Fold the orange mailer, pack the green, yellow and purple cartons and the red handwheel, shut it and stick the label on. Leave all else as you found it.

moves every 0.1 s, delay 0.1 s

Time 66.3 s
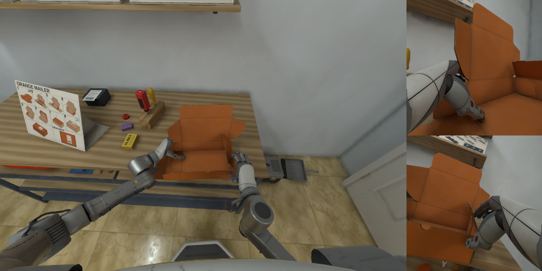C550 R533656335474573563517439578071t512513634i523597635m507603636r489610632e595641216 L478666368581553526487559420095t511497635i525385634m507387635r489387631e392630265 E497550

R496502505490487491500t500502500i503497500m500498500r500498500 Lt499507499i502497498
R496502504489488491500i503497500m500498500r500498500
R496502503488489491500i502496500m500497500r500497500 Li501497498
R496502502489489490500i501496500m500497500r500497500
R496503501490489490500i500496501m500497500r500497500 Lt499506500
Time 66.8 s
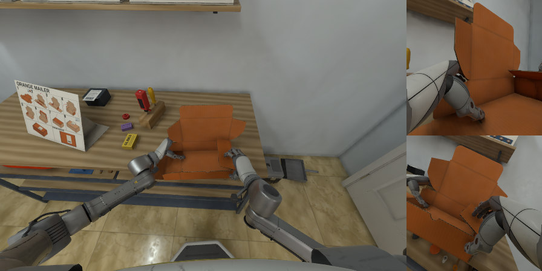C550 R530657337475588540487456589074t512508634i526596635m507601635r489607631e615633242 L478666368581553526487559420095t511497635i525385634m507387635r489387631e392630265 E497550

R497502501492488490500i500496501m500497500r500498500
R497502500494486490500m500497500r500497500e521478541 Lt499507499
R497502499495485490500i499497500 Lt499509498
R496502499495485490500m500497500r500497500
R497501500496489493500i499501500r500497500
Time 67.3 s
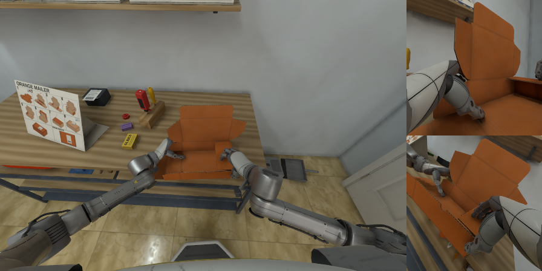C550 R529659336484595526462470587071t512508634i526592635m506599635r489603631e623625258 L478666368580553526487559420094t511496635i525385634m507387635r489387631e392630265 E497550

R499501500498495497500m500497501r500497500 Lt499508499i500497498
Rr500497500
Ri500501500m501497501
Rm501496500r500498500
Rt500503500i500499500m500499500r500495500 Li501496498
Rt500508500i499496500m500498500
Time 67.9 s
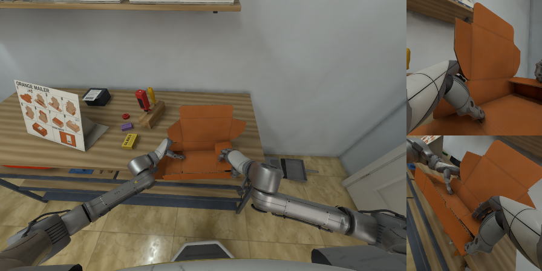C550 R528659336488597522451475584070t512508634i525593635m507597636r489599631e626621265 L478666368581553526487559420094t511497635i525386634m507387635r489387631e392630264 E497550

Rt500510500i499495500 Li501496498
Rt500507500i500496500m500497500r500494500 Lt499509498
Rt500504500r500493500
Rt500502500m500496500r500493500
Rt500501500 Lt499507499
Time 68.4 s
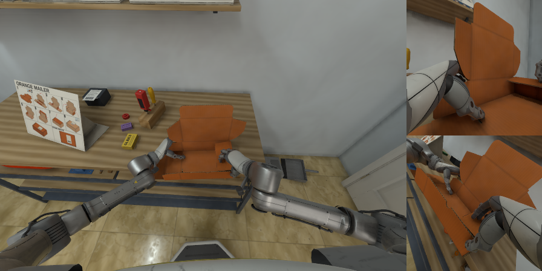C550 R528659336488597522451475584062t513514634i525588635m506597636r489590631e626620265 L478666368581553526487559420094t511497635i525386634m507387635r489387631e392630264 E497550

hold
Rt500500499
Rm500499500
Ri500501500 Li501495497
Rt500500501
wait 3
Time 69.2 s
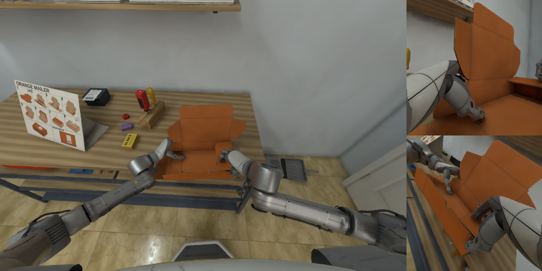C550 R528659336488597522451475584063t512512634i525588635m506594636r489587631e626621265 L478666368581553526487559420094t511497635i525385634m507387635r489387631e392630264 E497550

Li500496498
hold
Li501497498
Li501497498
hold
R501501499499499500500
R501502500497494498500
R501503501493488495500
R504504501493484495500
R509503499496482497500
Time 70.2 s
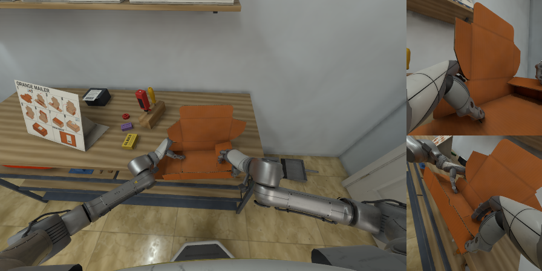C550 R529660336490598515441482579063t512512634i525588635m506594636r489587631e628616270 L478666368581553526487559420094t511497635i525385634m507387635r489387631e392630265 E497550

R514501498499482500500
R516500499500482502500
R512501502499481501500t500500499i500501500r499498500
R507502506497481498500m500499500r499500500
R501504508496483495500m500500499
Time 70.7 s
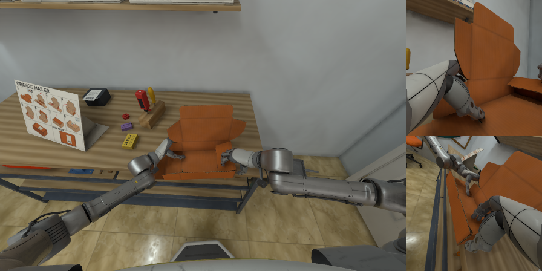C550 R534660336487599509416484551063t512512634i525589635m506593636r489589631e638593282 L478666368580553526487559420094t511497635i525385634m507387635r489387631e392630265 E497550

R498505510495484493500t500501500i500499500m500499500r500499500
R497505510495484491500t500503500i500498500m500496500r500497500
R497504510496484491500i500497500m500495500r500496500e480460548
R497504510497486494500t500503500i500499500m500499500r500500501
R499504511498488497500t500507500i500497500r500499500
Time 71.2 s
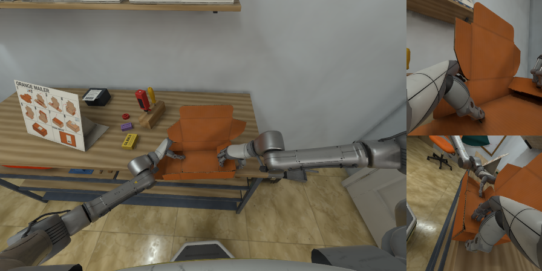C550 R533663341498600502404497528058t513515634i525587635m507590635r489588631e633578300 L478666368581553526487559420094t511497635i525385634m507387635r489387631e392630264 E497550

R500504511499488499500t500506500m500501500
R501504512499488500500t500504500
R500505513499489500500t500505500i500496500m500496500
R500506514500489500500t500504500i499495500r500499500
R500512513500489499500t500504499i499495499m500496500
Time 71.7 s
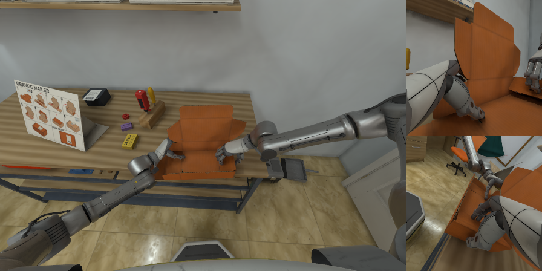C550 R533666347498600500400498504048t514523634i525584636m507588635r489587631e619560319 L478666368581553526487559420094t511497635i525385634m507387635r489387631e392630264 E497550

R500519512500491498500t500504499i499494499m500496500
R499516507500494498500t500503500
Rt500504500
Rt500506499i500496500m500498500r500499500
Rt500507499i500495500m500497500
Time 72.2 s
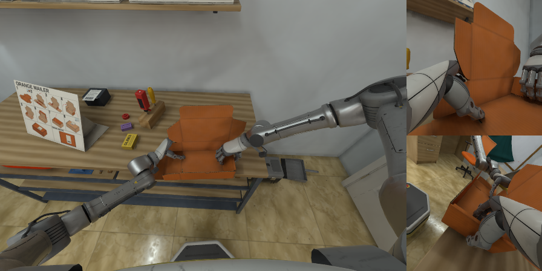C550 R533671350499600500400499495042t514525634i525581635m507584635r489587631e613560323 L478666368580553526487559420094t511497635i525385634m507387635r489387631e392630264 E497550

Rt500508499i500494500
Rt500510498i500494499m500497499r500499500
Rt500512497i499493499m500497499r500498500
Rt500512498i499493499m500497500
Rt500512497i499493499r500498500
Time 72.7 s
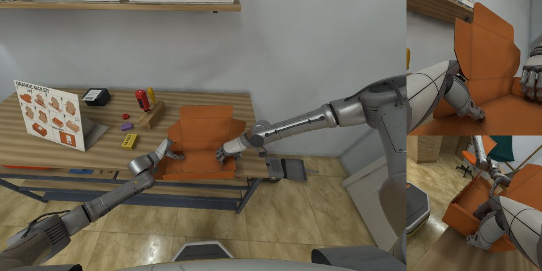C550 R533672350500600500400500495035t515527633i525577635m507580634r489585631e613560323 L478666368581553526487559420094t511497635i525385634m507387635r489387631e392630264 E497550

Rt500509498i500496499
Rt499506499i500499500m500501500
Rt499504499i501500500
Rt499502500i500501500m500502500
Rt499501500
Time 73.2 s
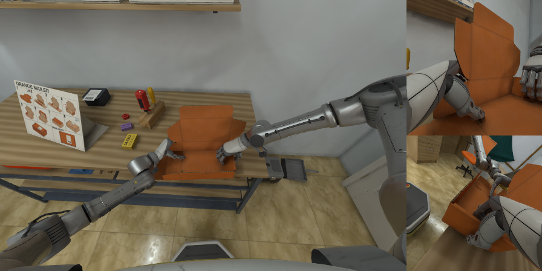C550 R533672351500600500400500495036t515526634i525576635m507580635r489583631e613560323 L478666368581553526487559420094t511497635i525385634m507387635r489387631e392630264 E497550

Rt499501500
Rt499501500m500501500
Rt499501500i500500501
Rt499501500
Rt499501499
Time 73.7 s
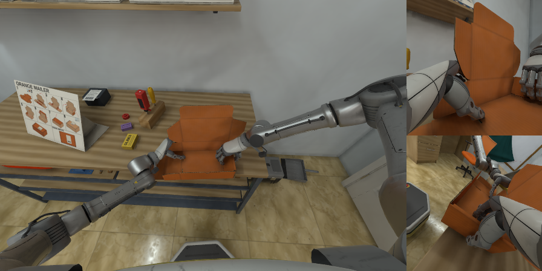C550 R533671351499600500400499495040t514524634i525578636m507581635r489583631e613560323 L478666368581553526487559420094t511497635i525385634m507387635r489387631e392630264 E497550

Rt499501500
Rt500508499i500497499m500499500
R502500500t500515497i500494498m500497499r500499500
R503499500t502525493i499488497m500494499r500497500
R502499500t502531489i498483495m500492498r500496500
R501498500t502529489r500496500
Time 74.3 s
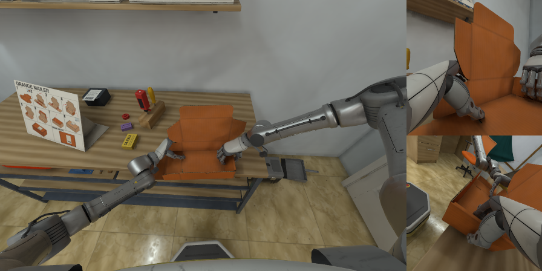C550 R534672351500600500400500495028t515531633i525573634m507577634r489581631e613560323 L478666368580553526487559420094t511497635i525386634m507387635r489387631e392630264 E497550

R500497500t502529489i499485496m500494499r500496499
R501498500t501529489i499484496r500495499
R501498500t501529489i499483496m500494499
R502498501t501529488i498481494m499493498r500497500
R502498501t501529488i498480494m499492498r500497500
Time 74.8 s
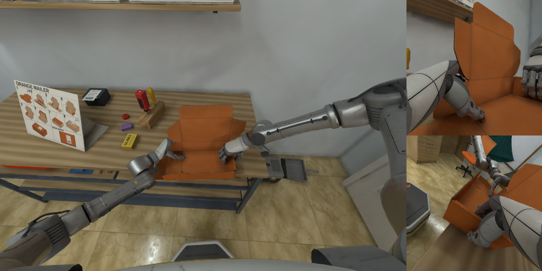C550 R535671351499600500400499495022t516535633i525573635m507573634r489575630e615560322 L478666368581553526487559420094t511497635i525385634m507387635r489387631e392630264 E497550

R503498501t501529488i498479494
R503498500t501529488r500497500
R504498500t500528488
R503498500t500527488r500498500
R502498500t500527488i497479493m500491497r500498500
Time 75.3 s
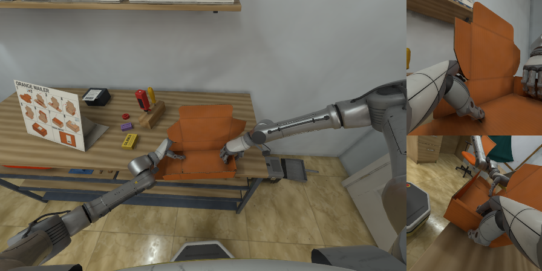C550 R537671351499600500400499495015t517539632i526569635m506570633r489571630e616561321 L479666367581553526487559420094t511496635i525385634m507387635r489387631e393630263 E497550

Rt500527488r500498500
R501497499t499526489r500498500
Rt499527488m500494498r500498500
R499496500t498524489m500497500r500498500
Rt498524489i497485495r500498500
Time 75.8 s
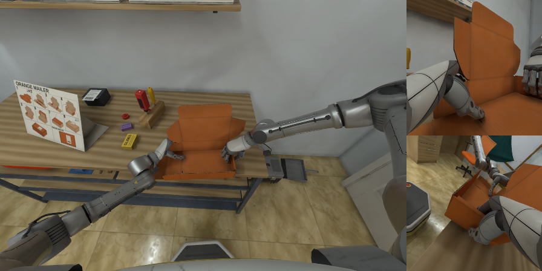C550 R537670351499600500400499495004t518543632i525563634m506564632r489568630e616560320 L478666367581553526487559420093t511496635i525385634m507387635r489387631e392630263 E497550

R499496500t498525488m500496499r500498500
Rt498525488i498484494m500495498r500498500
Rt498526488i498483493m500494498r500498500
R499497499t497526488r500498500
Rt497526487r500498500 Li501497498
Rt497527487m499494498r500498499
Rt497527488r500498499 Li501497498
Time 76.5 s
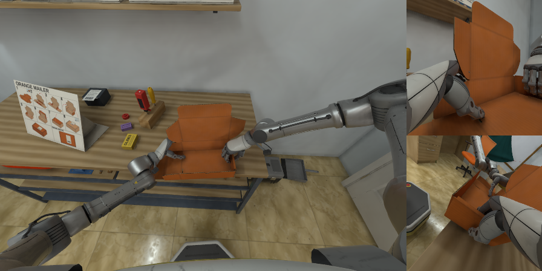C550 R537670352499600500400499495004t518543632i525563635m506564633r489564630e616560320 L478666367581552526488559420093t511496635i525385634m507387635r489387631e392630263 E497550

Rt496527488 Li501498498
Rt496527487m500494497
Rt496527487i498482494m500493497
Rt496527487
Rt496518492i498488496m500495498r500499500
Rt499505498i498498498m500499499r500499500
Rt500500499i499501499m500501500r500501500 Li502497498
Rt500500499i500501499
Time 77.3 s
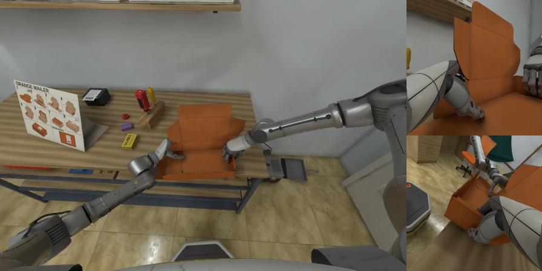C550 R537670352499600500400499495006t517542633i525563635m506564633r489564630e616560320 L478666367581553526488559420093t511496635i525385634m507387635r489387631e393630263 E497550

Rt500501500i500501500m500501500r500502500
Rt500501500i500501500m500502500r500502500
Rt500498500i500504500m500504500r500504500 Li500496498
Rt498490500i500508500m500508501r500508501
Rt498488500 Li500496498
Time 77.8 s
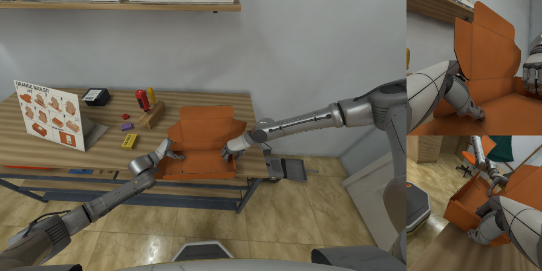C550 R537669352499600500400499495013t517539633i525567635m506568634r489568630e616560320 L479666368580553526487559420093t511496635i526386634m507387635r489387631e392630264 E497550

Rt499492501i500503501m500504501r500504501
Ri500501501
Rm500500501
Li500495497
hold
R499495499e498495502
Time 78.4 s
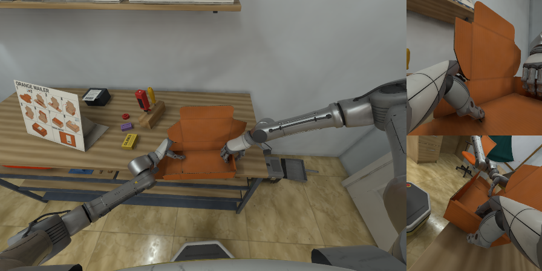C550 R537669352499600500400500495028t515529634i525573636m506573635r489574631e616560321 L479666368580553526487559420093t511496635i525386634m507387635r489387631e392630264 E497550

R499484499
R500473499
R501467499
R502467498e508480495
R508473496500502504500e515487488
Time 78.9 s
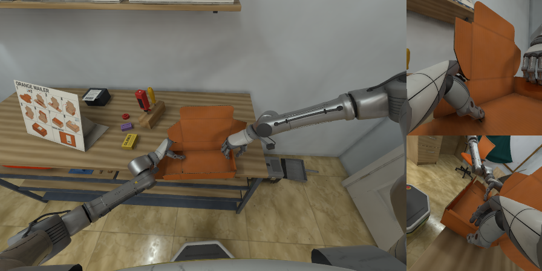C550 R537658352499600501400499495028t515529634i525573636m506573635r489573631e618552320 L479666368580553526487559420093t511496635i525385634m507387635r489387631e392630264 E497550

R513483494499504506500e521499483
R513497494499504506500e519509484
R509507497500503504500
R503512498500501502500
R500512499
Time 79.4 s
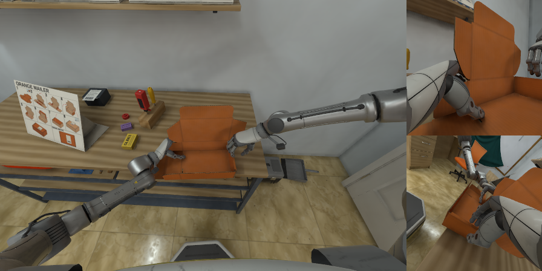C550 R542654350491600501400491501028t515529634i525573636m506573635r489573631e626550313 L478666368580553526486559421093t511495635i525385634m507387635r489387631e392630264 E497550

R499512499
R500512499
R501512499i500501500
hold
Ri500503501m500503503
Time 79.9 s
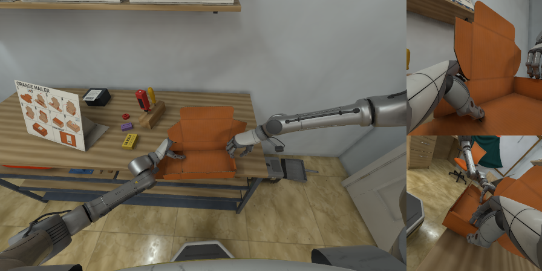C550 R541656351490599502401490500026t515529634i525571635m506570633r489573631e627554313 L479666368580553526486560421093t511495635i525385634m507387635r489387631e393630265 E497550

R503510499m500504504
Ri500504501
Rm500505505
hold
Ri500503501m500506505
hold
